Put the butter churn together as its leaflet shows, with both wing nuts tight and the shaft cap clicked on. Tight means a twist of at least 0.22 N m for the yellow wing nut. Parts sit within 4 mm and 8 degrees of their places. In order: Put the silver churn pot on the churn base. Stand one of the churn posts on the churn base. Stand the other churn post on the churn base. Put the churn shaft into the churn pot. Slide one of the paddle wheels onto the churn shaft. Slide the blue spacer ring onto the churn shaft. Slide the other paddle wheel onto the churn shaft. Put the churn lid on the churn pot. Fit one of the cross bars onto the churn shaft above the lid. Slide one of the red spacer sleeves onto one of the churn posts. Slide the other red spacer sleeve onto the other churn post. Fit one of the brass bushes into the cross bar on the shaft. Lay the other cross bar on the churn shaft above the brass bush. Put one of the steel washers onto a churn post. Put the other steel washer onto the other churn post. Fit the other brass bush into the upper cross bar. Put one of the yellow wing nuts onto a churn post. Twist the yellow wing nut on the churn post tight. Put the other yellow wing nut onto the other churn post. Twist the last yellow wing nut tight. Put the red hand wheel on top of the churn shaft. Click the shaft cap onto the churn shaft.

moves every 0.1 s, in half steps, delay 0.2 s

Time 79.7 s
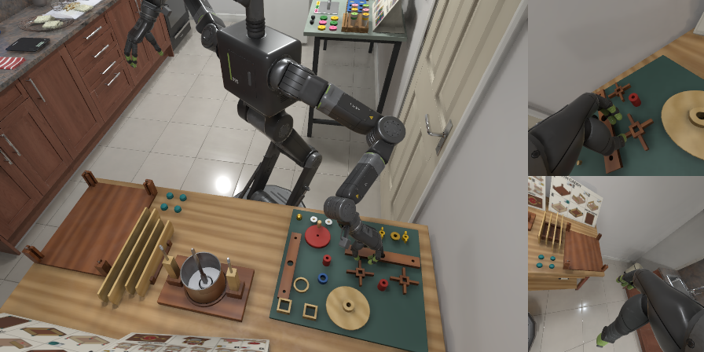C548 R382650543500600500426500433096t515488623i521606624m504606625r487607622l472604602e410616636 L571742380498599488401500516026t515474624i523433625m506433625r490460566l478461560e590676452

hold
hold
hold
hold
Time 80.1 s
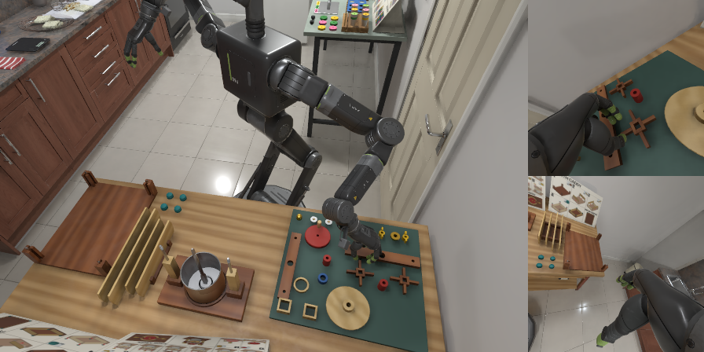C548 R382650543500600500426500433096t515488623i521606624m504606625r487607622l472604602e410616636 L571743380498599488401500515026t515474624i523433625m506433625r490460566l478461560e590676453

hold
L494498499
hold
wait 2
L499510498
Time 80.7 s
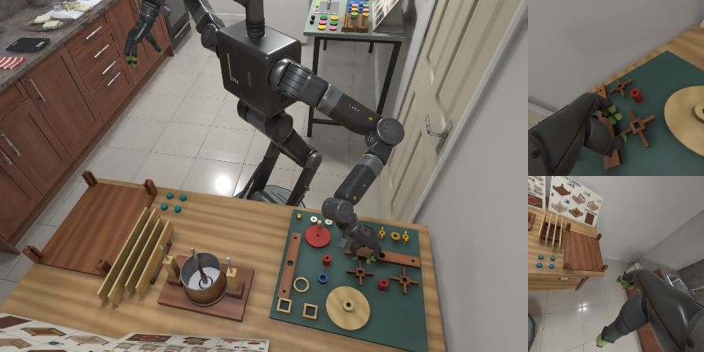C548 R382650543500600500426500433096t515488623i521606624m504606625r487607622l472604602e410616636 L571743380498599488401500515026t515474624i523433625m506433625r490460566l478461560e590676452

L500522500
L498534501
L498538501e494506495
L497536500
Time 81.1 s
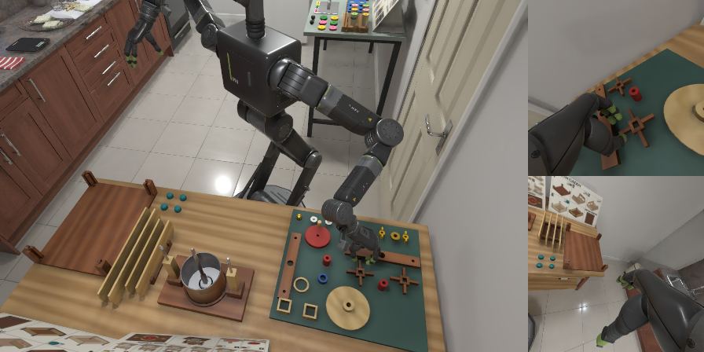C548 R382650543500600500426500433096t515488623i521606624m504606625r487607622l472604602e410616636 L571747380498599488401500515026t515474624i523433625m506433625r490460566l478461560e589677452

L499526498
L497514500
hold
hold
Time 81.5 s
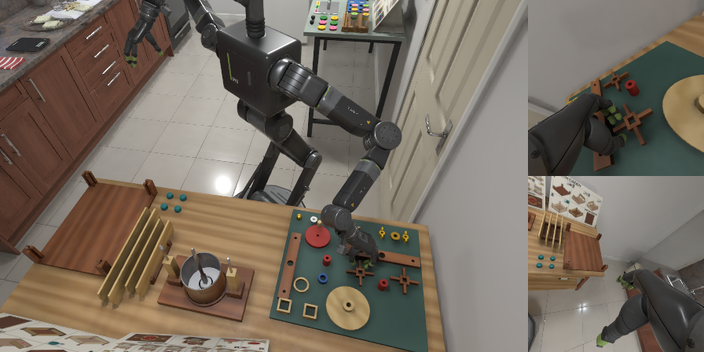C548 R382650543500600500426500433096t515488623i521606624m504606625r487607622l472604602e410616636 L571753380498599488401500515026t515474624i523433625m506433625r490460566l478461560e588679451

hold
Lt500495500i500505500m500504500
hold
Lt500495500i500505500m500505500
Lt500496500i500505500m500505500
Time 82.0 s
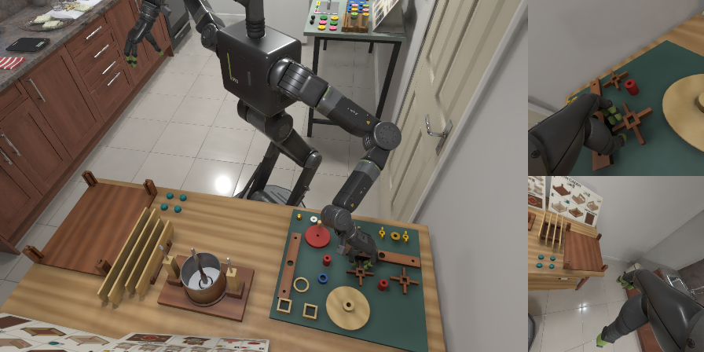C548 R382650543500600500426500433096t515488623i521606624m504606625r487607622l472604602e410616636 L571753380498599488401500515019t515470624i524436626m506436625r490460566l478461560e588679451

Lt500496500i500505500m500505500
Lt500496500i500505500m500505500
Lt500496500i500506500m500505500
Lt500496500i500506500m500505500
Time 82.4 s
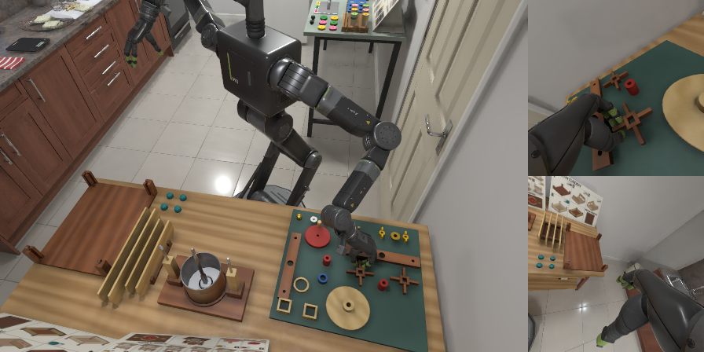C548 R382650543500600500426500433096t515488623i521606624m504606625r487607622l472604602e410616636 L571753380498599488401500515008t515465624i524442626m506442625r490460566l478461560e588679451

Lt500499500m500505500
Lt500496499i499503499m500501499
Lt501488496i499505498m500503498r500500498l500500498
Lt502480493i498507496m499506496r500500497l501500497
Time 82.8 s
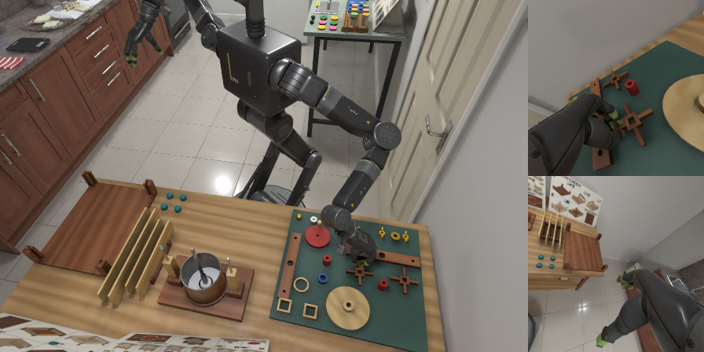C548 R382650543500600500426500433096t515488623i521606624m504606625r487607622l472604602e410616636 L571753380498599488401500515005t515466625i524446626m506445626r490460566l478461560e588679451

L499500498t502480492i498509496m499508496
Lt502481493i498510496m499509496r500500497l501499497
Lr500500497
Ll500500498
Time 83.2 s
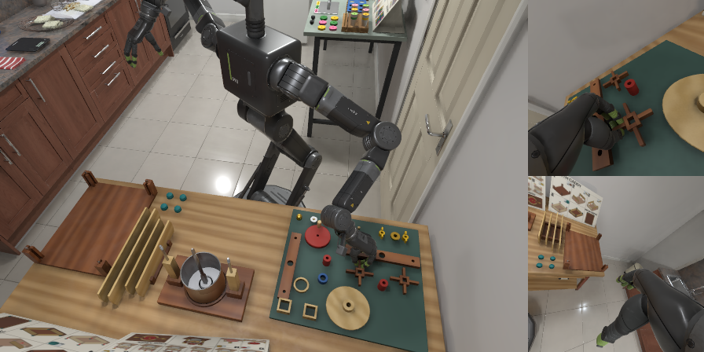C548 R382650543500600500426500433096t515488623i521606624m504606625r487607622l472604602e410616636 L571753380498599488401500515003t515463624i524445625m506445625r490460563l479460557e588679451

Lr500500497l500500498
L497496500
L497478500r500499497l500499498
L496458501
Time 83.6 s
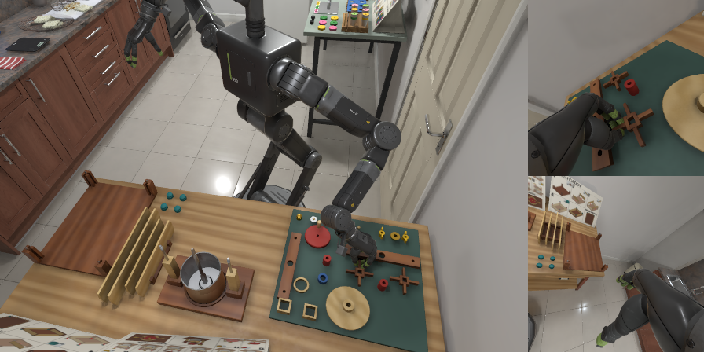C548 R382650543500600500426500433096t515488623i521606624m504606625r487607622l472604602e410616636 L571753380498599488401500515003t515463624i524446626m506445625r490460559l479460554e588679451

L487444499
L470442499502502499500r499499498l500499498e503482490
L438450495e491482467
L409462493500502500500e476484446
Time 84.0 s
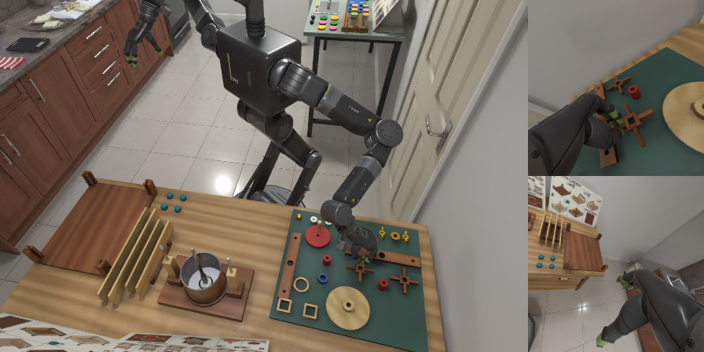C548 R382650543500600500426500433096t515488623i521606624m504606625r487607622l472604602e410616636 L568744380498599488401500515003t515463624i524446626m506445625r490459557l478459552e589676451

L388472491500502500500t503481493r500498499e461490432
L381478491500504500500e451488424
L385488491500504500500e446492428
L395498494e442500436
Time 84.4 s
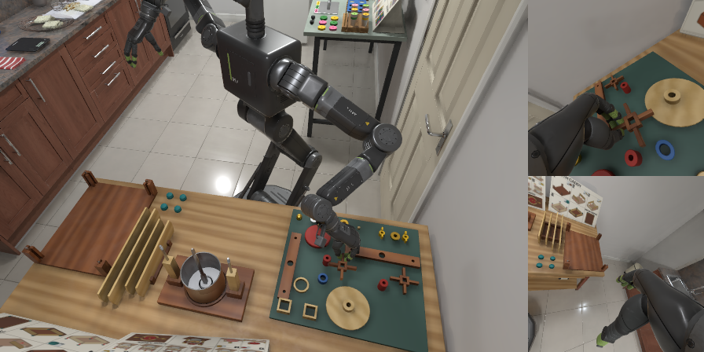C548 R382650543500600500426500433096t515488623i521606624m504606625r487607622l472604602e410616636 L549738379498599488401500517003t515463624i524446626m506445625r490457556l478458551e582673438

L399508493500502500500e436528452
L399516493e428556468
L402510493501504502500e428562478
L412488494e436546479
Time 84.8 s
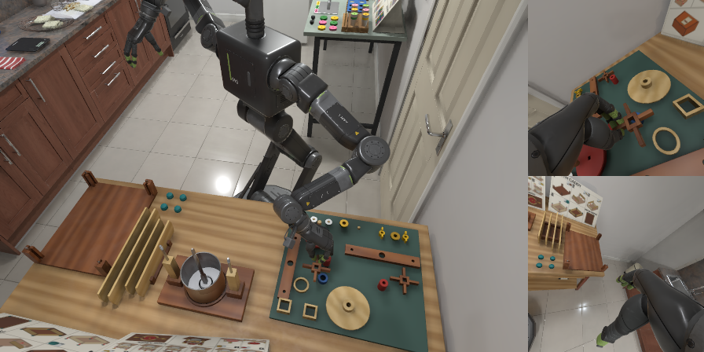C548 R382650543500600500426500433096t515488623i521606624m504606625r487607622l472604602e410616636 L529739378499599488402501518003t515463624i524446626m506445625r490457556l478458551e570678428

L428462495e454504469
L438446495498502501500e464456452
L443436496e470422443
L448434495500502500500e469414446
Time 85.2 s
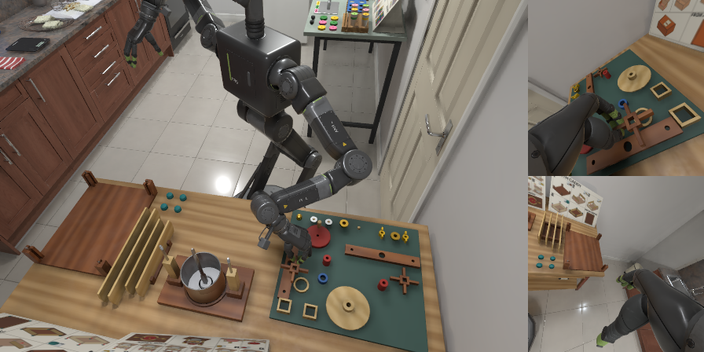C548 R382650543500600500426500433096t515488623i521606624m504606625r487607622l472604602e410616636 L514734377498599488402500520003t515463624i524446626m506445625r490457556l478458551e559681422

L450436496e468418454
L452438495503502500500e466426463
L450438496e462430468
L449436497501502502500e460430472
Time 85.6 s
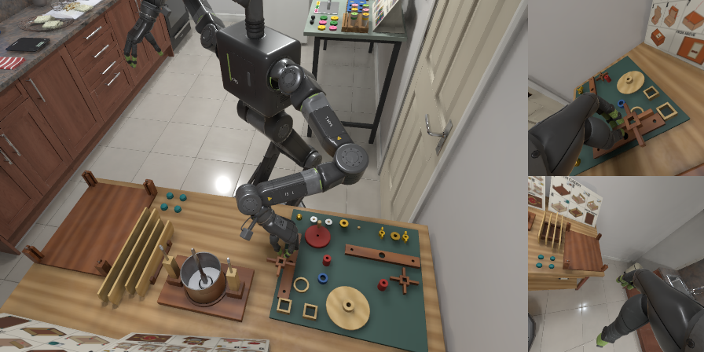C548 R382650543500600500426500433096t515488623i521606624m504606625r487607622l472604602e410616636 L504721376498599488402501521003t515463624i524446626m506445625r490457556l478458551e552665412

L446434497e458432476
L443428496500502500500e452426478
L433418496e439416477
L427408493500502500500e431410485
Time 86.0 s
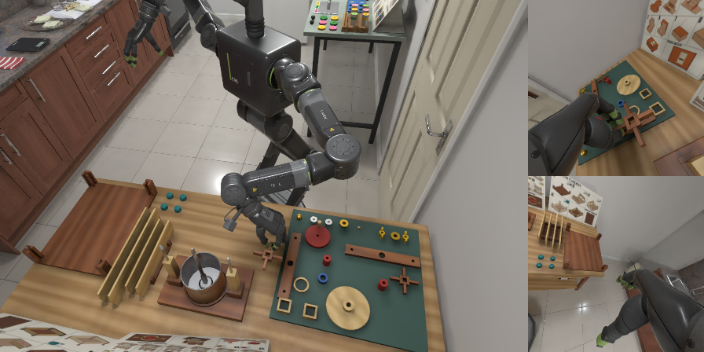C548 R382650543500600500426500433096t515488623i521606624m504606625r487607622l472604602e410616636 L494709375497599489403500522003t515463624i524446626m506445625r490457556l478458551e544652407

L422404494500502500500e428410492
L417414493500502500500e417418497
L408436494500502500500e405424504
L395458494500504500500e389436510
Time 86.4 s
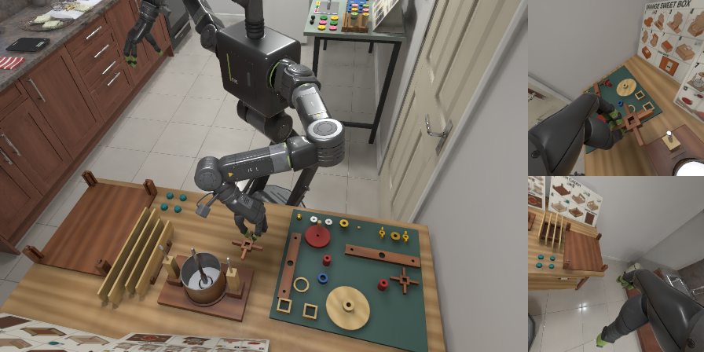C548 R382650543500600500426500433096t515488623i521606624m504606625r487607622l472604602e410617636 L479692374497599489403500523003t515463624i524446626m506445625r490457556l478458551e530635405

L387472492e380452517
L384482492500504500500e379472522
L394494492
L416508496498504501500
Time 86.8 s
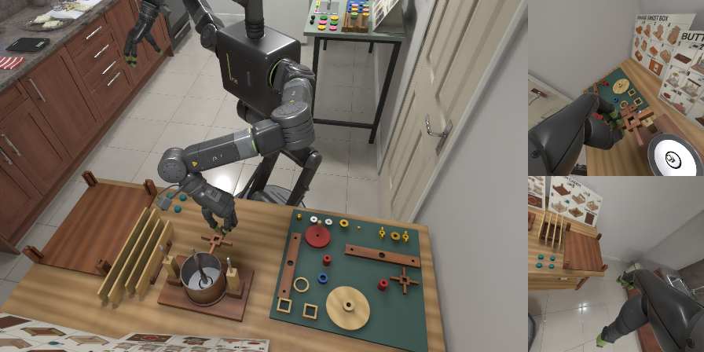C548 R382650543500600500426500433096t515488623i521606624m504606625r487607622l472604602e410617636 L458685373498599489403500525003t515463624i524446626m506445625r490457556l478458551e507625408

L447520498
L476522497
L493514497
hold
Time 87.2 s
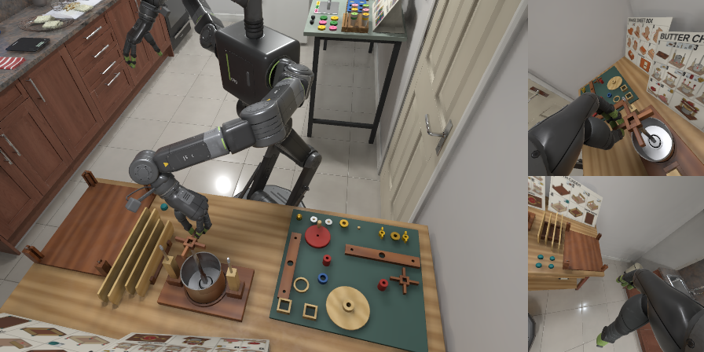C548 R382650543500600500426500433096t515488623i521606624m504606625r487607622l472604602e410617636 L445689372497599489404501527003t515463624i524446626m506445625r490457556l478458551e494627411

L503500500
hold
hold
L502502499499496498500
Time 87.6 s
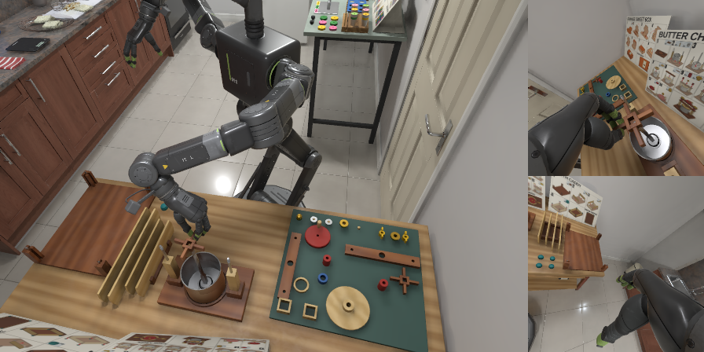C548 R382650543500600500426500433096t515488623i521606624m504606625r487607622l472604602e410617636 L445689372497599488404500527003t515463624i524446626m506445625r490457556l478458551e494628411

L503506498499492498500
L503510500500490497500
L503510500500490497500
L503510500
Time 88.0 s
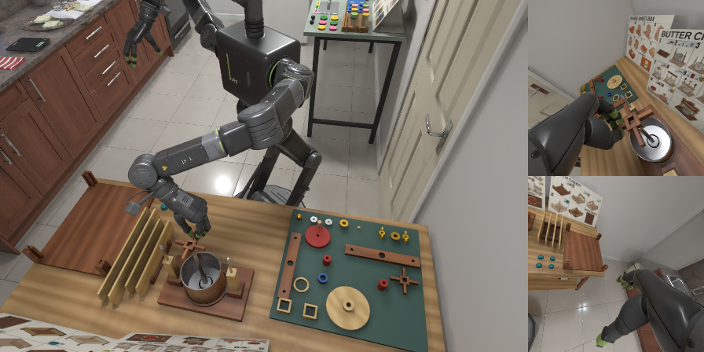C548 R382650543500600500426500433096t515488623i521606624m504606625r487607622l472604602e410617636 L445690372499599488402502522003t515463624i524446626m506445625r490457556l478458551e493629411

L503510500499496498500
L503510500
L502510499
L502510499
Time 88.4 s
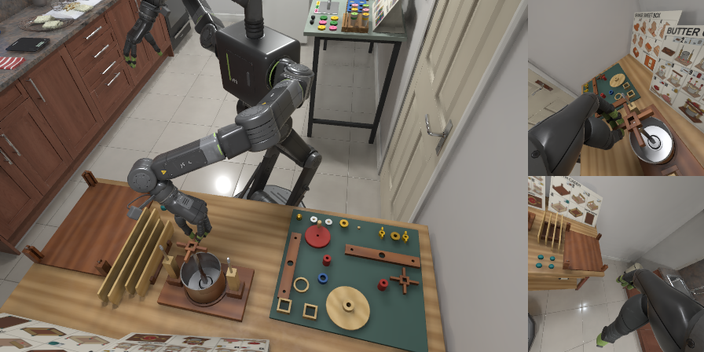C548 R382650543500600500426500433096t515488623i521606624m504606625r487607622l472604602e410617636 L446692372500599488402503519003t515463624i524446626m506445625r490457556l478458551e491630411

L502510499
L502510499t503481493i497511496m500509495
L502510499
L503510500
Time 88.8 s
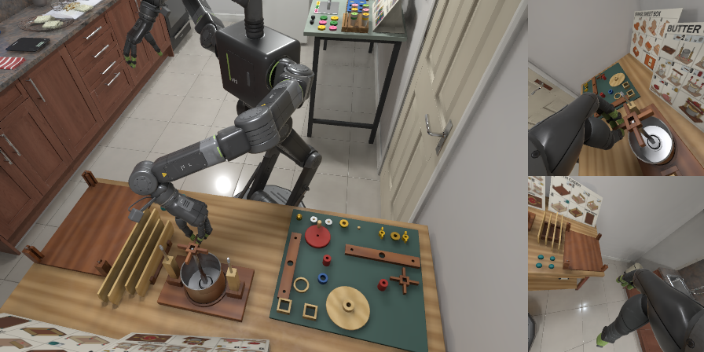C548 R382650543500600500426500433096t515488623i521606624m504606625r487607622l472604602e410617636 L446695372500599488402503520003t515463624i524446626m506445625r490457556l478458551e491632411

L503510500
L502510499
L500510500
L500510500
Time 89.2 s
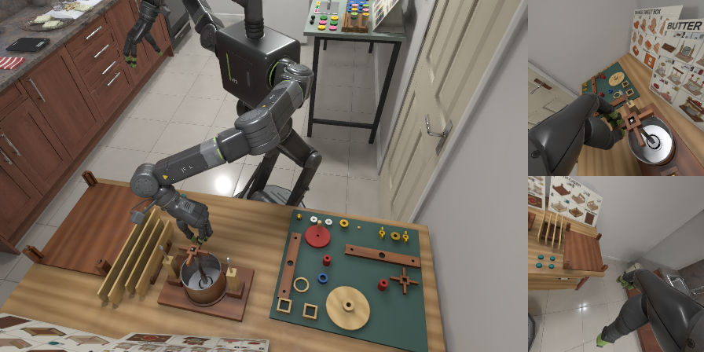C548 R382650543500600500426500433096t515488623i521606624m504606625r487607622l472604602e410617636 L446697372500599488402503519003t515463624i524446626m507445625r490457556l478458551e491633411

L501510502
L503510500
L502508499
L502506499
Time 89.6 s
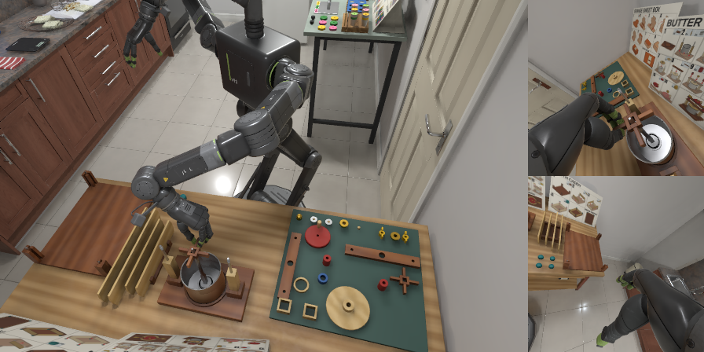C548 R382650543500600500426500433096t515488623i521606624m504606625r487607622l472604602e410617636 L446699372500599488402503520003t515463624i524446626m507445625r490457556l478458551e491634411

hold
hold
hold
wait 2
L504498499
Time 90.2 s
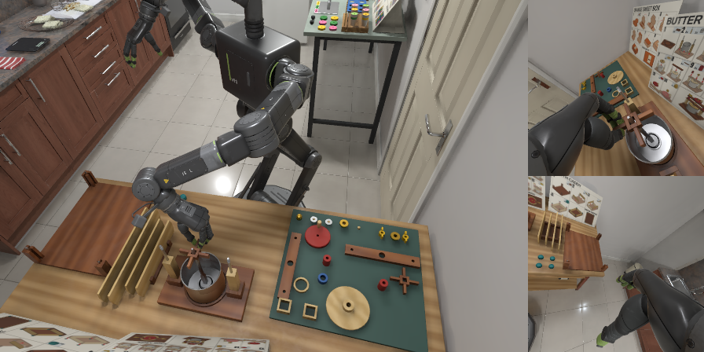C548 R382650543500600500426500433096t515488623i521606624m504606625r487607622l472604602e410617636 L446700372500599488402503520003t515463624i524446626m507445625r490457556l478458551e490635411

L507498500
hold
hold
hold
L502514499
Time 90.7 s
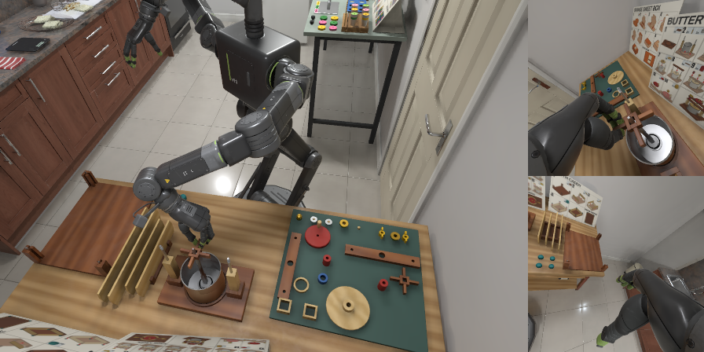C548 R382650543500600500426500433096t515488623i521606624m504606625r487607622l472604602e410617636 L446700372500599488402503520003t515463624i524446626m507445625r490457556l478458551e491634410

L502528499
L500542500e491518501
L500546500e492516503
L503550500
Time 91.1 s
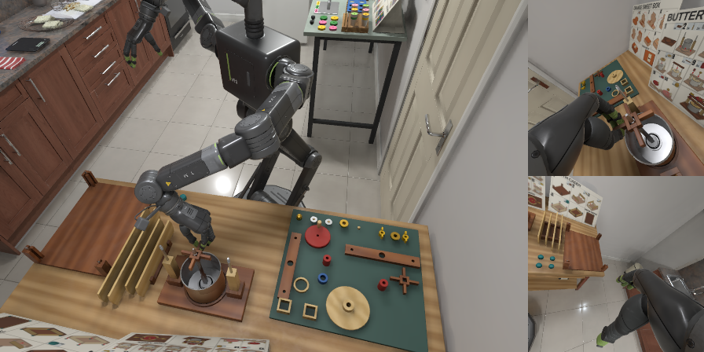C548 R382650543500600500426500433096t515488623i521606624m504606625r487607622l472604602e410617636 L446705372500599488402503520003t515463624i524446626m507445625r490457556l478458551e490637410

L503550500t504481493
L502548499
L502550499
L502550499
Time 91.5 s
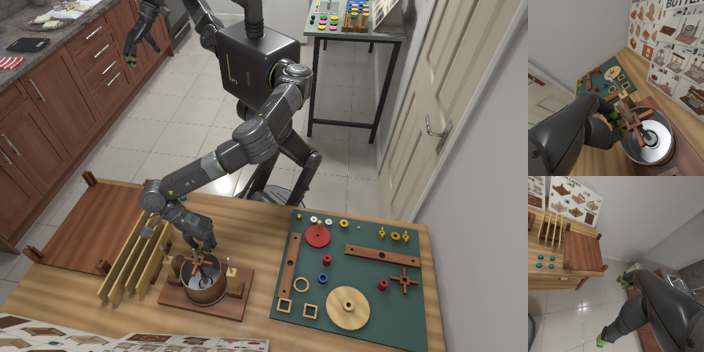C548 R382650543500600500426500433096t515488623i521606624m504606625r487607622l472604602e410617636 L446716372500599488402503519003t516463624i524446626m507445625r490457556l478458551e489642411

L500548500
L501542502
L503534500
L503520500
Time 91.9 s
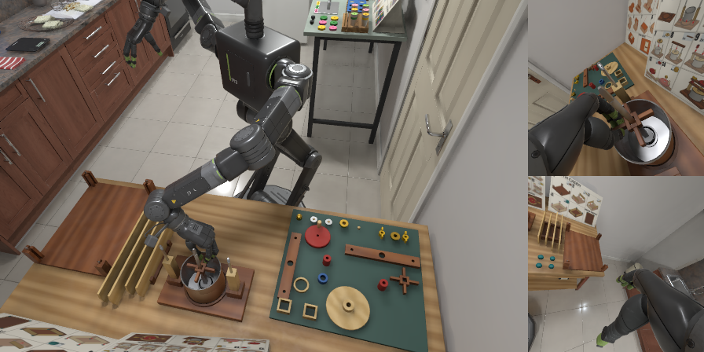C548 R382650543500600500426500433096t515488623i521606624m504606625r487607622l472604602e410617636 L446724372500599488402503520003t516463624i524446626m507445625r490457556l478458551e487648411

L502508499
hold
hold
hold
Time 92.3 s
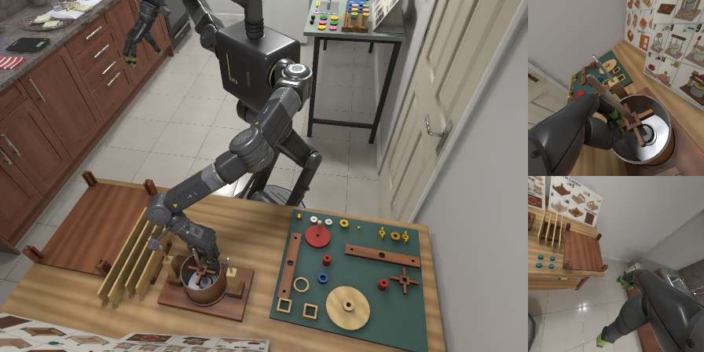C548 R382650543500600500426500433096t515488623i521606624m504606625r487607622l472604602e410617636 L446727372500599488402503519003t516463624i524446626m507445625r490457556l478458551e486650412

Lt502490497i499505498m499504498
Lt500499500i500501500m500501500
Lt500501500i500499500m500499500
Lt500501500i500498500m500499500
Lt500502499i500498499m500498499
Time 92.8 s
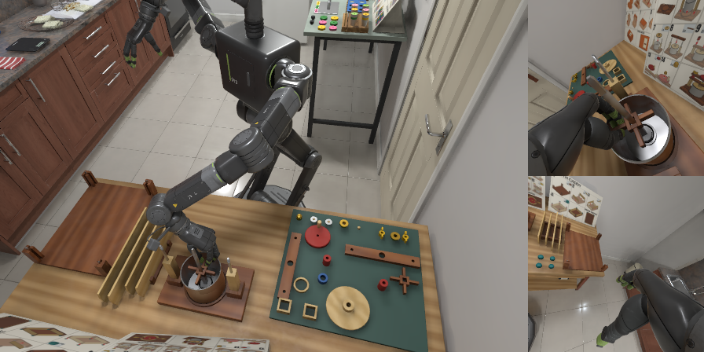C548 R382650543500600500426500433096t515488623i521606624m504606625r487607622l472604602e410617636 L446727372500599488402503520006t516465625i524445626m507444625r490457556l478458551e486650412

Lt500502500i500497500m500497500
Lt500508500i500490500m500491500r500502504l500501503
Lt500512500i500485500m500487500r500501503
Lt500516500i499485500m500483500r500502507l501502506
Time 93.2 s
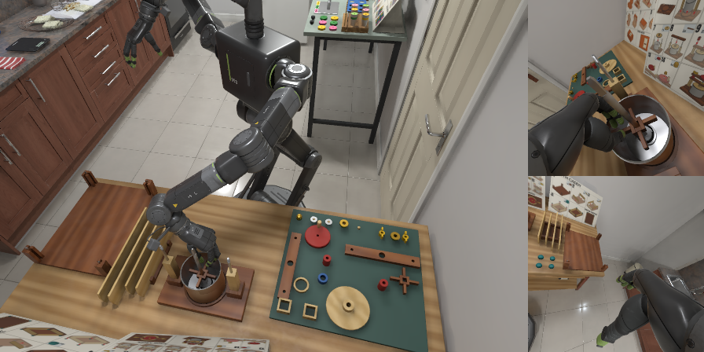C548 R382650543500600500426500433096t515488623i521606624m504606625r487607622l472604602e410617636 L446727372500599488402503519013t515468625i524441626m507440625r490457556l478459551e486649412

Li500487500m500482501r500500504
Lm499484501r500500504l500500503
Lm498486501r500500502l500500502
Lr500500502l500500502
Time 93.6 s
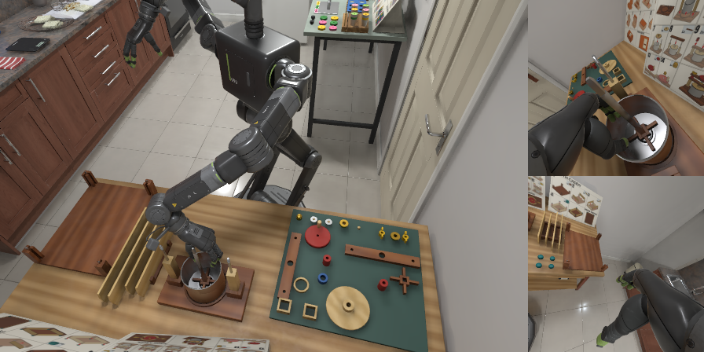C548 R382650543500600500426500433096t515488623i521606624m504606625r487607622l472604602e410617636 L446727372500599487402503520045t515484625i524423626m507424625r490458563l478460557e486649412

Lm498492501l501501502
Lr500501501
L506500501m498495501r500501501
Lm499496501r500501501
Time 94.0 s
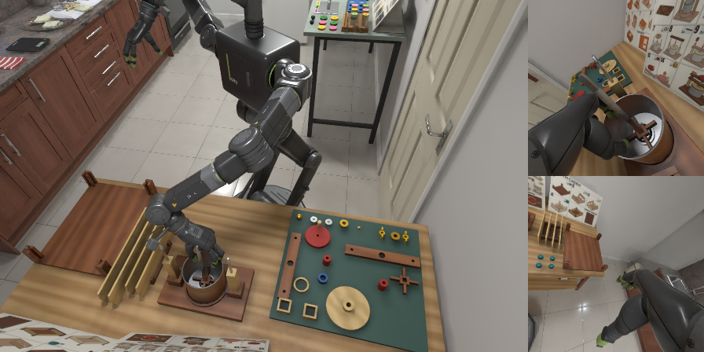C548 R382650543500600500426500433096t515488623i521606624m504606625r487607622l472604602e410617636 L446727372500599487402503520049t515484625i524422626m506419625r490459565l479461559e486649412

Lm499497501
L506490501m499498501
L506472501m499499501
L506442501m500499500e513462494
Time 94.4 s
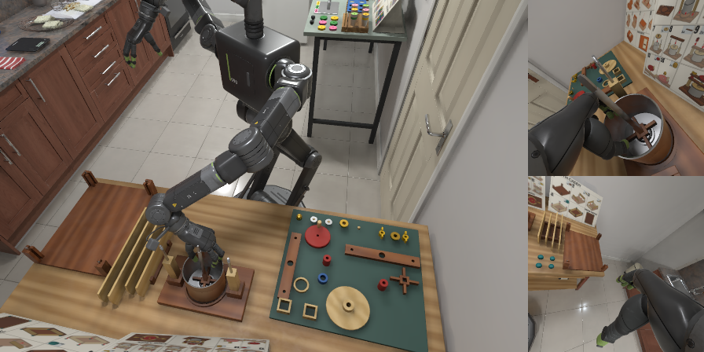C548 R382650542500600500426500433096t515488623i521606624m504606625r487607622l472604602e410617636 L446726372500599487402503520048t515484625i524422626m506419625r490460566l479461559e486649412

L506414501m500499500e515444497
L503390500m501503500
L501382502m501504500
L502386499
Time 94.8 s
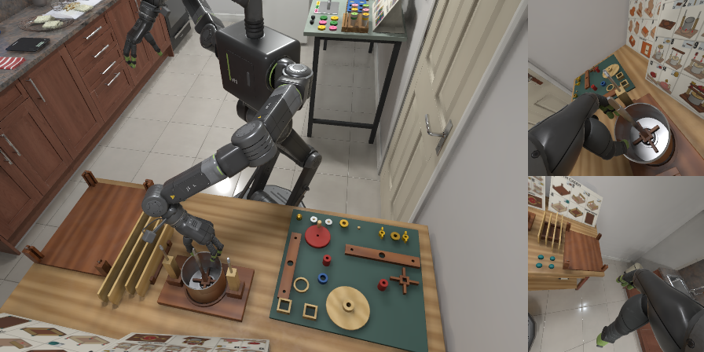C548 R382650543500600500426500433096t515488623i521606624m504606625r487607622l472604602e410617636 L446708372500599487402503520048t515484625i524422626m506420626r490460566l479461559e489639410

L502392499
L509414499500502500500
L519446499500504500500e524464500
L538484498498506501500
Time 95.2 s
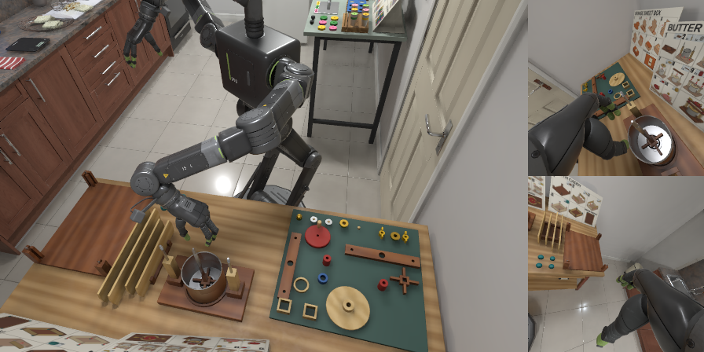C548 R382650543500600500426500433096t515488623i521606624m504606625r487607622l472604602e410617636 L447691372500599487402503520047t515484625i524422626m506422626r490460566l479461559e493630410

L559516497496510501500
L583540495494516502500
L600554495495520503500
L605558496495520503500
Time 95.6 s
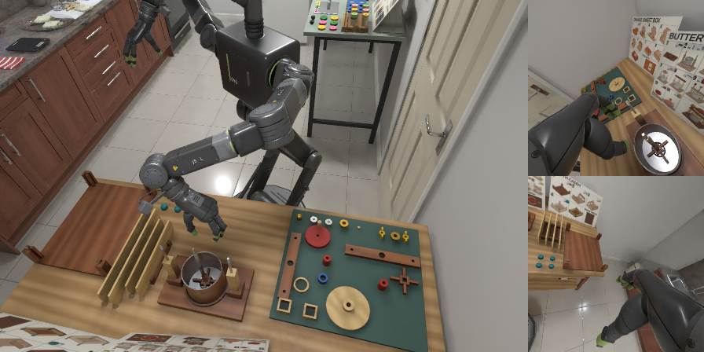C548 R382650543500600500426500433096t515488623i521606624m504606625r487607622l472604602e410617636 L457692371498599485404503527047t515484625i524422626m506422626r490460566l479461559e505627408

L605558496495520503500
L605558496495520503500
L606560498495520503500e619542506
L604560498495520503500e624554515
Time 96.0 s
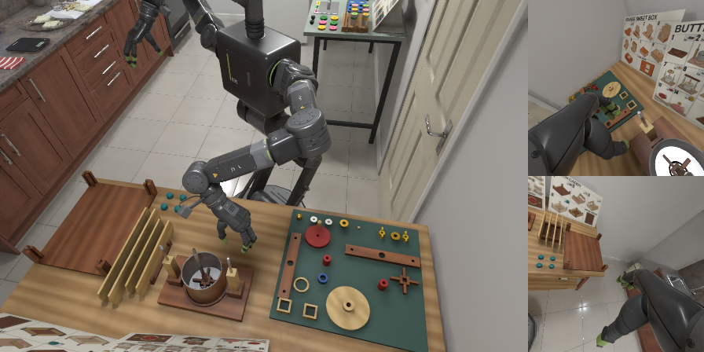C548 R382650542500600500426500433096t515488623i521606624m504606625r487607622l472604602e410617636 L477704371493598482408501540047t515484625i524422626m506422626r490460566l479461559e528632405

Re506494501 L605560496495520503500e625562527
L606558494495520503500e624554537
L607556495493520505500
L605560496493522505500
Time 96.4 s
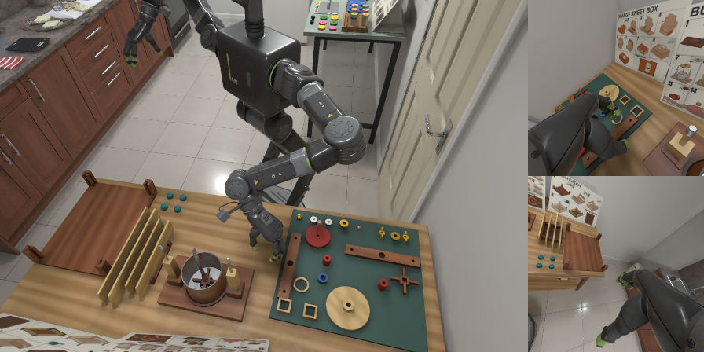C548 R382650542500600500426500433096t515488623i521606624m504606625r487607622l472604602e410616636 L500717370488597480416500554047t515484625i524422626m506422626r490460566l479461559e552643410

L604560498493522505500
L603558496495520503500
L604558495495520503500
L601558494496520505500
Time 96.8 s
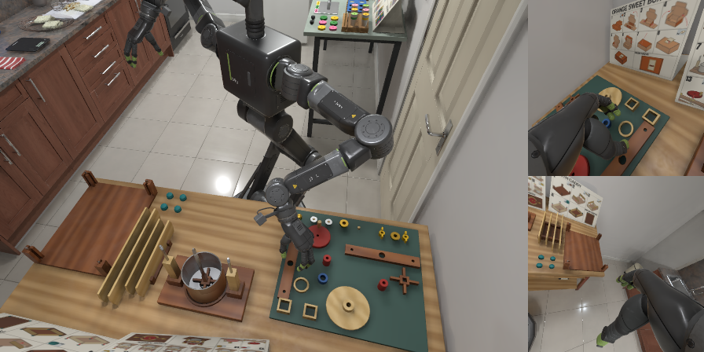C548 R382650543500600500426500433096t515488623i521606624m504606625r487607622l472604602e410616636 L518727369482596478423500564047t515484625i524422626m506422626r490460566l479461559e573648422

L594556495496518505500
L574552497496514505500e533490533
L545546498497510502500
L519534499
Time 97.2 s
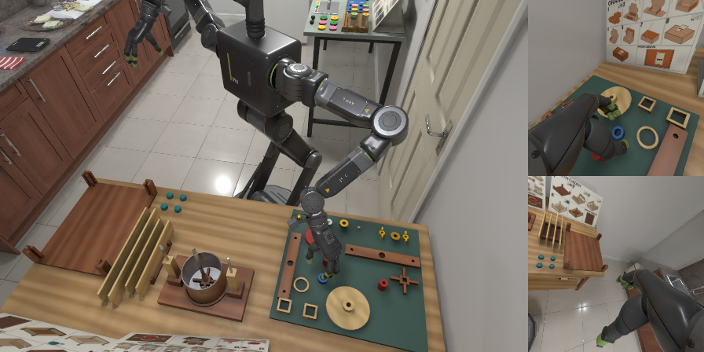C548 R383650543500600500426500433096t515488623i521606624m504606625r487607622l472604602e410616636 L538740368476595479432499574047t515484625i524422626m506422626r490460566l479461559e584649433

L503516498
hold
hold
hold
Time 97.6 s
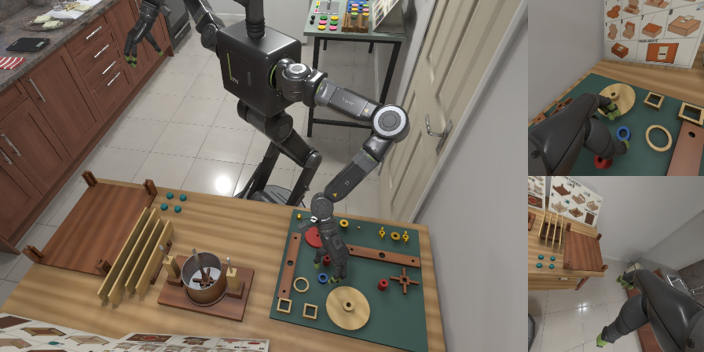C548 R382650542500600500426500433096t515488623i521606624m504606625r487607622l472604602e410616636 L539743368476595478433500574047t515484625i524422626m506422626r490460566l479461559e583648432

hold
hold
L494498499
hold
hold
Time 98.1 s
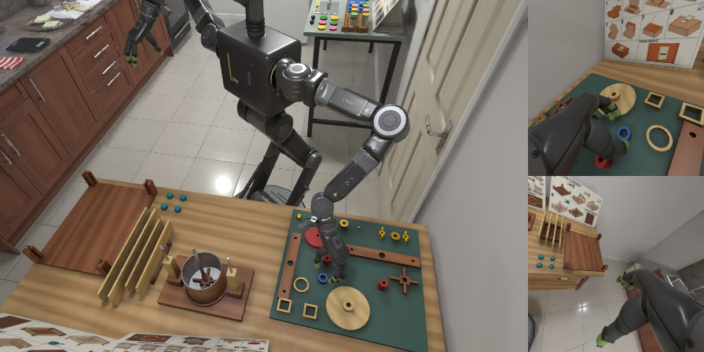C548 R382650543500600500426500433096t515488623i521606624m504606625r487607622l472604602e410616636 L539743368476595478433500574047t515484625i524422626m506422626r490460566l479461559e583648432

hold
L497510500
L497522500
L497536500
